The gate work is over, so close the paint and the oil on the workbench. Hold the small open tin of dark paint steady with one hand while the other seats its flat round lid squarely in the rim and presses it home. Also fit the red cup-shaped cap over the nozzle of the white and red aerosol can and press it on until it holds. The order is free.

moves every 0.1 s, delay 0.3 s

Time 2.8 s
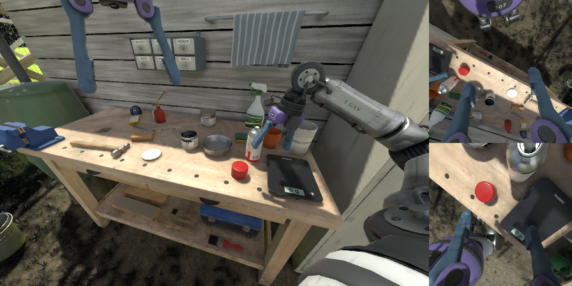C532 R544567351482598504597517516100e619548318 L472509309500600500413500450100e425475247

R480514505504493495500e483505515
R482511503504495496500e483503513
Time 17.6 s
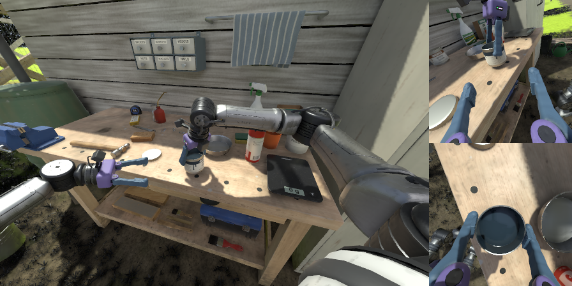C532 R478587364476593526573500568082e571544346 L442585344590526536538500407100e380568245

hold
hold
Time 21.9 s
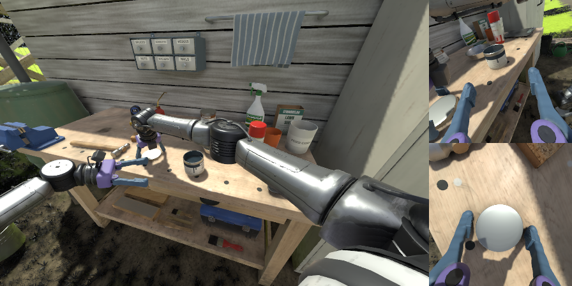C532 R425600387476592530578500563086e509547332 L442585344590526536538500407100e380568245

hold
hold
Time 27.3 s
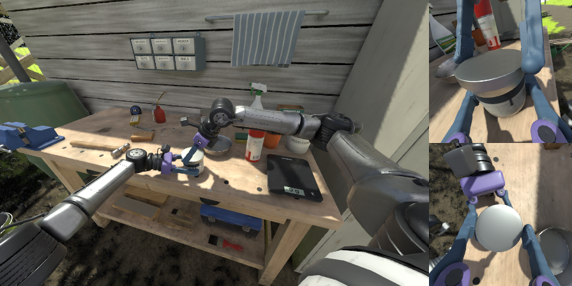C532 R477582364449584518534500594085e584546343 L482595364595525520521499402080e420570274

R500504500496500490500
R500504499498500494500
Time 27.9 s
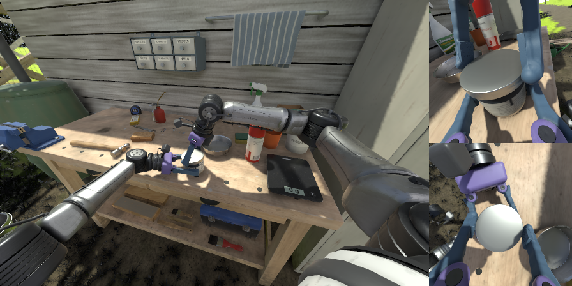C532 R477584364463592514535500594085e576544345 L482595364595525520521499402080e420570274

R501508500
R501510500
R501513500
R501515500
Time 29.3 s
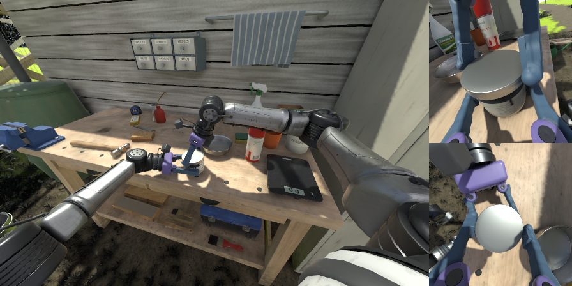C532 R477585364463592514535500594084e577545345 L482595364595525520521500402080e420570274

hold
hold
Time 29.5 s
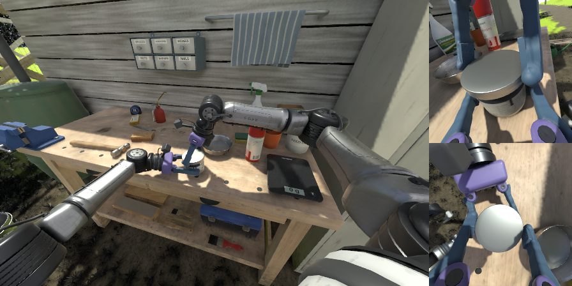C532 R477584364464592514534500594084e576544345 L482595364595524521521499402080e420570273

R500499499
R500501499 L500501500501501501520
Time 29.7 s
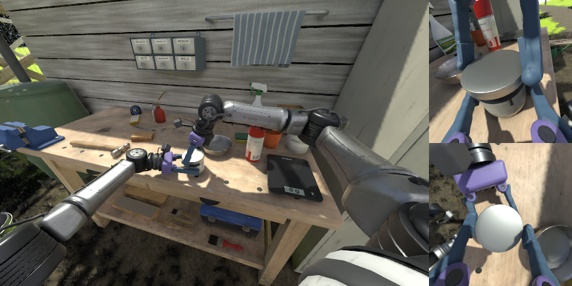C532 R477584364464592514535499594084e576544345 L482594364595524521521499402080e420570273

hold
L501500500
hold
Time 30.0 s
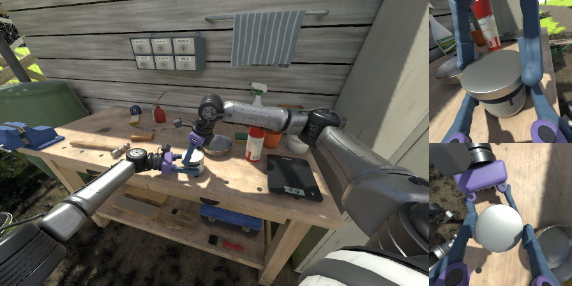C532 R477584364464592514535499594084e576544345 L482595364595525521521499402080e420570273

hold
hold
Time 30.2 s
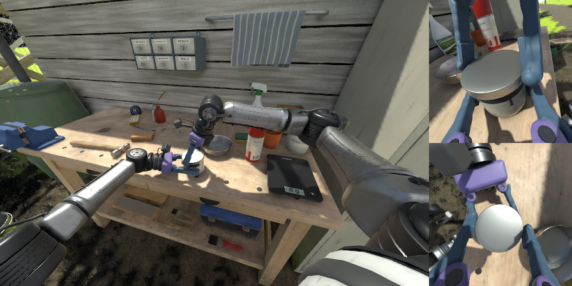C532 R477584363463592514534499594084e576545345 L482595364595525520521500402083e420570274

R500499500
hold
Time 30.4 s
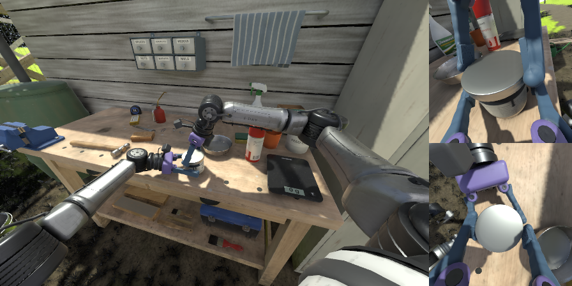C532 R477584363464592513534500594084e576545345 L482595364595525520521500402100e420570274

hold
hold
hold
L500501499
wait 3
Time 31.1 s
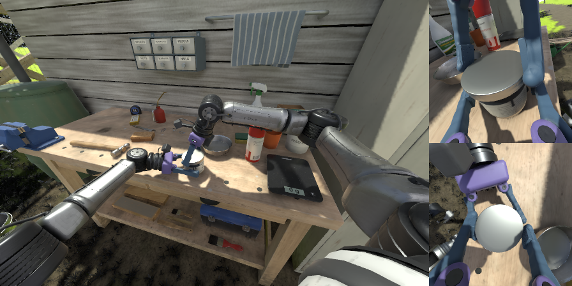C532 R477584363464592513534500594084e576545345 L482595364595525520521500402100e420570274

L488497498
R500497500 L476494495
R502486503500502500500 L470492494
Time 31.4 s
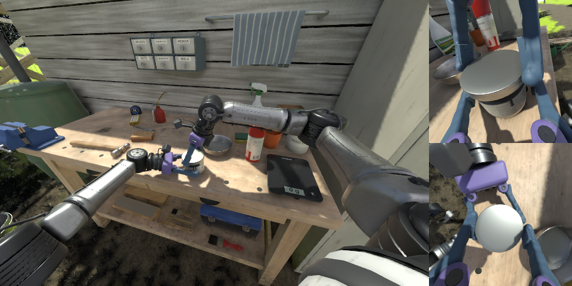C532 R477584363464592513534500594084e576545345 L482595363595525520521500402100e420570274

R503475509500504500500 L469491493e477495492
R499471523500510500500 L468488493
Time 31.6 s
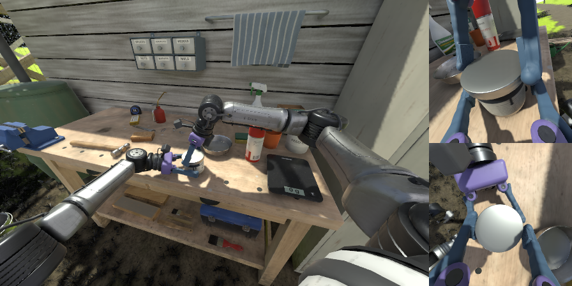C532 R477584363464592513534500594084e576545345 L480595363595525520521500402100e419570273

R492473535500515500500 L468487493
R489478540500518500500 L473488495
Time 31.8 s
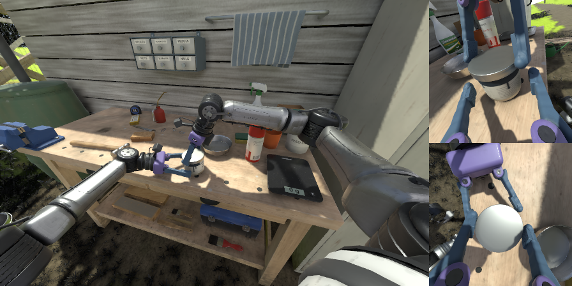C532 R477582364464592514535500594084e576544345 L474593362595525520521500402100e414570271

R490484541501519500500 L480489496
R491491541501519500500 L489493497
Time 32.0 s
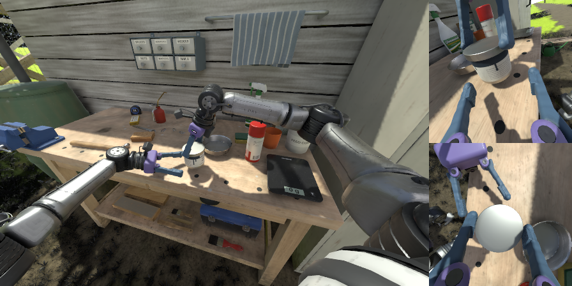C532 R477576369465592516541500591084e574541346 L466590360595525520521500402100e408568269

R490497541501518500500
R490504540501518500500
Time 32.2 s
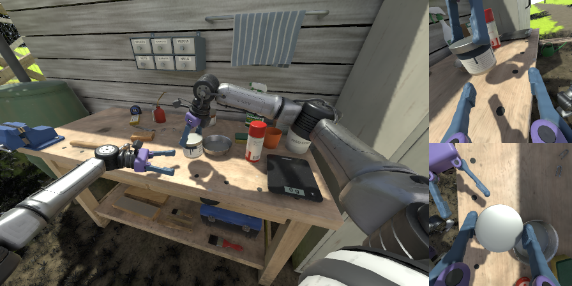C532 R475571377467592520553501585084e569538347 L460588359595525520521500402100e405567268

R490510539501518500500
R491520535501516500500
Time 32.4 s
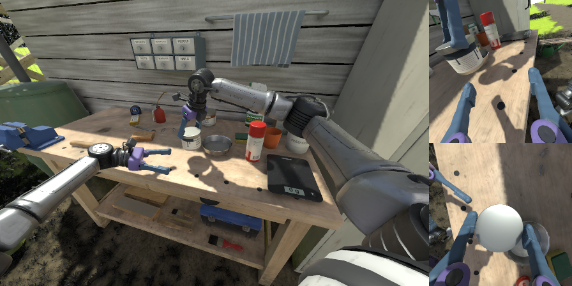C532 R472569387471592525565500576084e562537347 L457586358595525520521500402100e403567267

R493528529501514500500
R496528517501508500500
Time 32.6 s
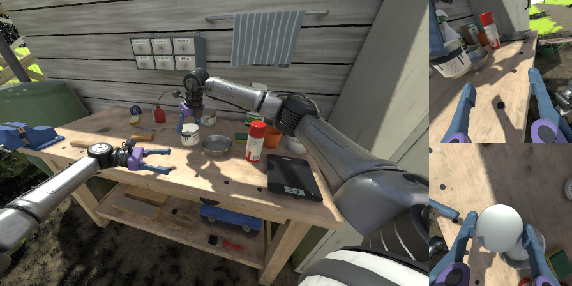C532 R470570396474592528575500566084e556536347 L457586358595525520521500402100e403567267

R499524507500503500500
R500515501
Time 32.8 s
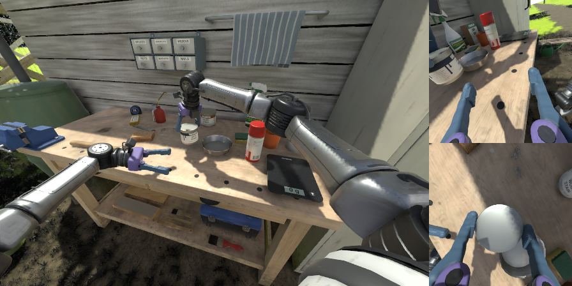C532 R468574404478592531583500556084e548537347 L457586358595525520521500402100e403567267

R500507499
hold
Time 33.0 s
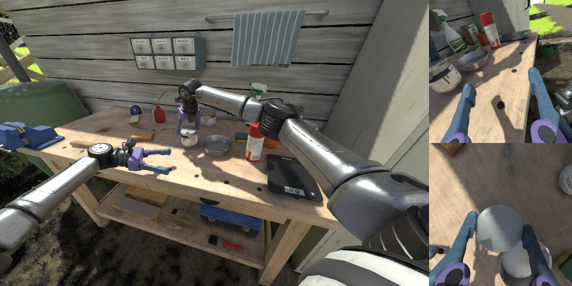C532 R467581408481592533587500550084e544540347 L458586358595525520521500402100e403567267

hold
hold
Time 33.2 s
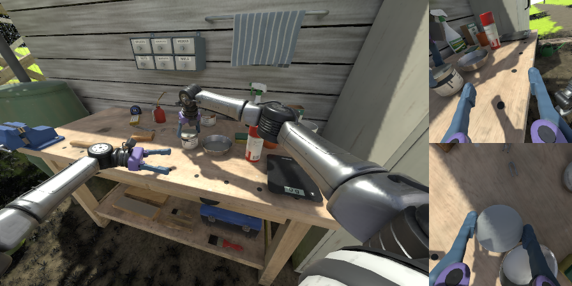C532 R467584408481592533587500550084e544541347 L457586358595525520521500402100e403567267

R500500500500500500515
hold
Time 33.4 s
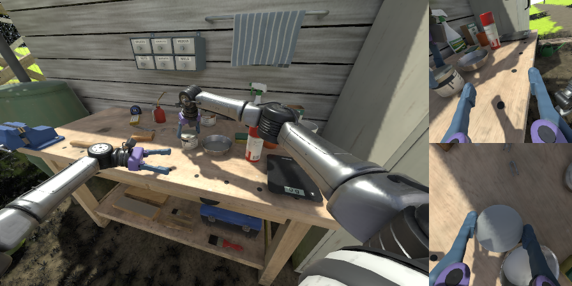C532 R467585408481592533587500550084e544541347 L457586358595525520521500402100e403567267

hold
hold
hold
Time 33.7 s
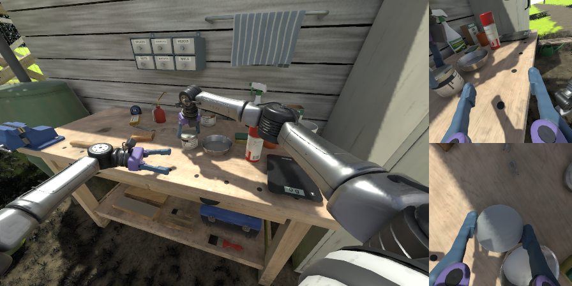C532 R467585408481592533587500550084e545541347 L457586358595525520521500402100e403567267

hold
hold
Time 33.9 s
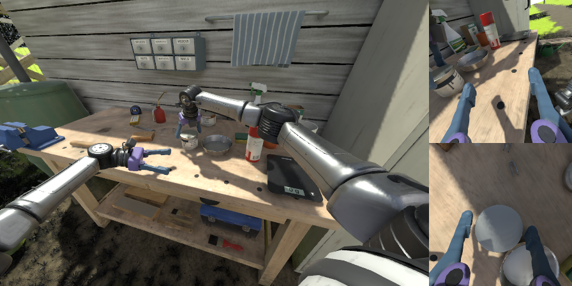C532 R467585408481592533587500550100e544541347 L457586358595525520521500402100e403567267

hold
R500488500
R500476499
R503467495
R506465490
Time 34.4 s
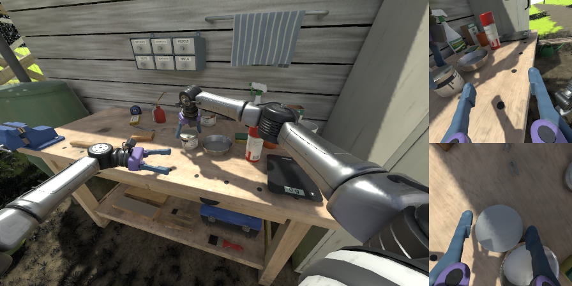C532 R467585408481592533587500550100e544541347 L458586358595525520521500402100e403567267

R511466484
R513469479
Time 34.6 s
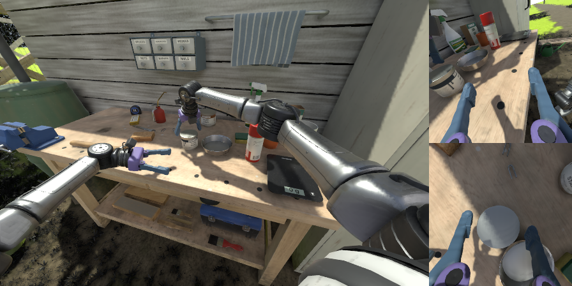C532 R467579408481592533587500550100e544539347 L458586358595525520521500402100e403567267

R512475481
R508483486
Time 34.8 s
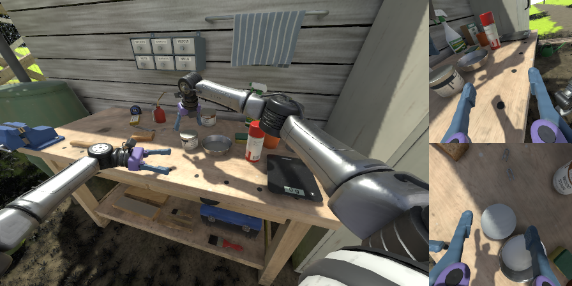C532 R468571406481592533587500550100e546535347 L457586358595525520521500402100e403567267

R504492493
hold
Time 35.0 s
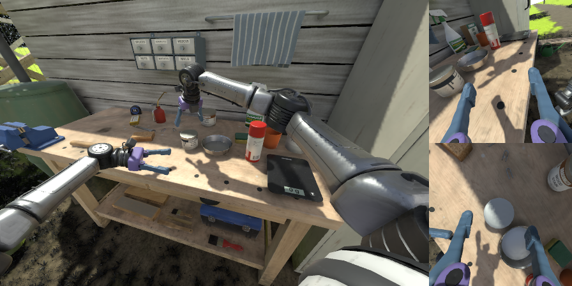C532 R471564401481592534587500550100e551532347 L457586358595525520520500402100e403567267

hold
R500500500
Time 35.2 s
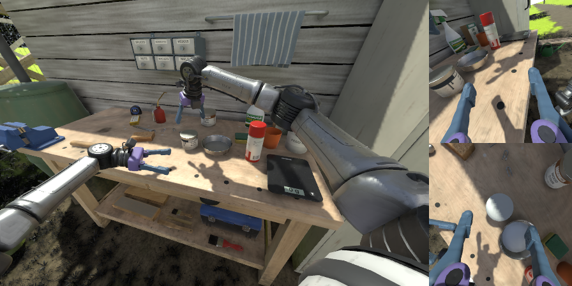C532 R473560398481592534587500550100e554531347 L457586358595525520520500402100e403567267

hold
hold
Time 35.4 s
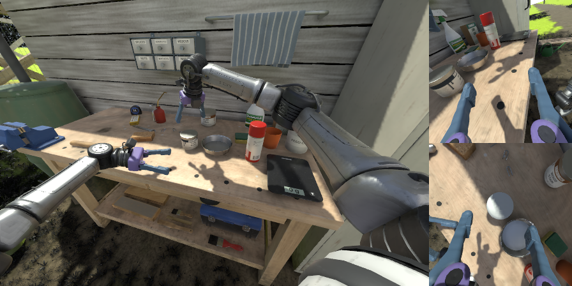C532 R473560398481592533587500550100e554530347 L458586358595525520521500402100e403567267

hold
hold
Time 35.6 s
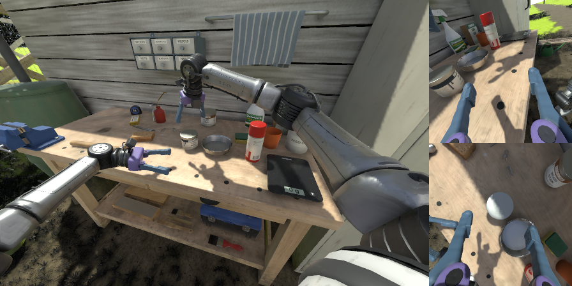C532 R473560398481592533587500550100e554530347 L458586358595525520521500402100e403567267

hold
hold
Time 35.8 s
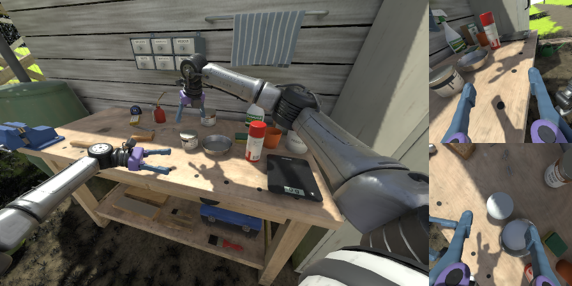C532 R473560398481592533587500550100e554530347 L458586358595525520521500402100e403567267

hold
hold
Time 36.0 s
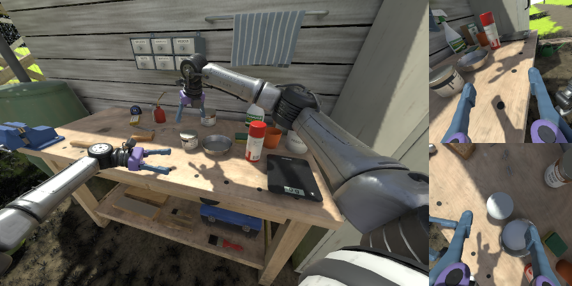C532 R473560398481592533587500550100e554530347 L457586358595525520521500402100e403567267

done
